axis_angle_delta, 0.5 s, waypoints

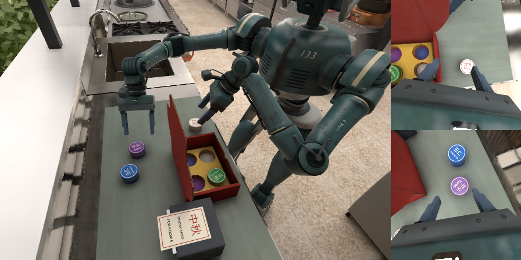R 606 -187 91, 29 43 -86, 81 -58 -2, 76. L 412 -90 138, 41 -36 -84, -66 -75 0, 76. Base. Camera 795 311 588, -48 -54 -69, -77 64 4

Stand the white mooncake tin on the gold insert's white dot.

right position: 2.4 0.7 -0.3; rotation: 0.03 -0.33 0.94 2.1
left position: -2.3 -4.8 -5.3; rotation: 0.68 0.68 -0.26 9.4
base: 0.0 0.0 0.0
